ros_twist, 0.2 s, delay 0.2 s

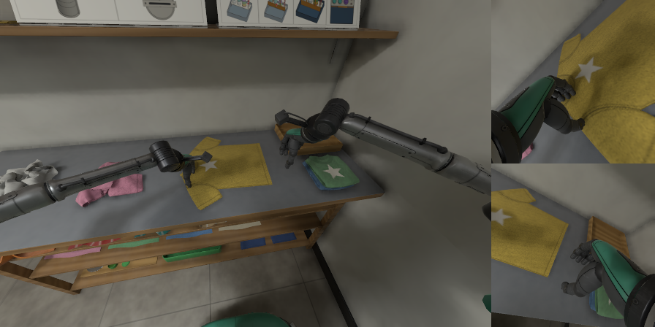R 544 -217 924, -4 16 -99, 99 -13 -6, 55, tips 15 12 124, 21 82 125, 4 82 125, -12 83 122, -28 84 110. L 599 121 815, 1 1 -100, -100 2 0, 55, tips 15 -12 124, 21 -82 125, 4 -82 125, -12 -83 122, -28 -85 109. Base. Head -9 34. Camera 150 -13 1282, 73 -12 -68, -15 -99 2

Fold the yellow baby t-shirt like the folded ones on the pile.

right_twist: {linear: {x: 0.016, y: 0.081, z: 0.030}, angular: {x: -0.23, y: -0.07, z: 0.15}}
right_gripper: {position: 0.055}
right_thumb: {thumb_x: 0.000, thumb_y: 0.000, thumb_z: 0.000}
right_index: {index_x: 0.000, index_y: 0.000, index_z: 0.000}
right_middle: {middle_x: 0.000, middle_y: 0.000, middle_z: 0.000}
right_ring: {ring_x: 0.000, ring_y: 0.000, ring_z: 0.000}
right_little: {little_x: 0.000, little_y: 0.000, little_z: 0.000}
left_twist: {linear: {x: 0.000, y: 0.000, z: 0.000}, angular: {x: 0.00, y: 0.00, z: 0.00}}
left_gripper: {position: 0.057}
left_thumb: {thumb_x: 0.000, thumb_y: 0.000, thumb_z: 0.000}
left_index: {index_x: 0.003, index_y: 0.003, index_z: 0.005}
left_middle: {middle_x: 0.000, middle_y: 0.000, middle_z: 0.000}
left_ring: {ring_x: 0.000, ring_y: 0.000, ring_z: 0.000}
left_little: {little_x: 0.000, little_y: 0.000, little_z: 0.000}
cmd_vel: {linear: {x: 0.000, y: 0.000}, angular: {z: 0.00}}
head: {pan: 0.00, tilt: 0.00}
